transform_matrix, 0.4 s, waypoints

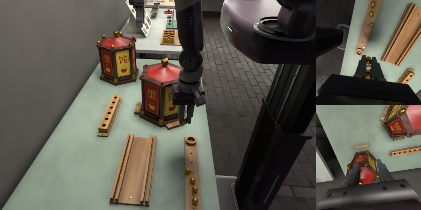R 462 -345 325, 1 0 -100, 3 100 0, 49. L 262 144 159, 1 0 -100, 99 13 1, 17. Base. Camera 324 734 646, 4 -80 -59, -100 -6 1
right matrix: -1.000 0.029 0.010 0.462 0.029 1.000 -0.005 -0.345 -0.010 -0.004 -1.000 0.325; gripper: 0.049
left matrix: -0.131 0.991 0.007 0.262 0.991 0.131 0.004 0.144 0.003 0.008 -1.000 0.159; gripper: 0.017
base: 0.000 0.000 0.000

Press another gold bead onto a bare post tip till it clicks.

right matrix: -1.000 0.029 0.011 0.462 0.029 1.000 -0.005 -0.345 -0.011 -0.004 -1.000 0.325
left matrix: -0.306 0.952 0.005 0.322 0.952 0.306 0.000 0.045 -0.002 0.004 -1.000 0.245; gripper: 0.000
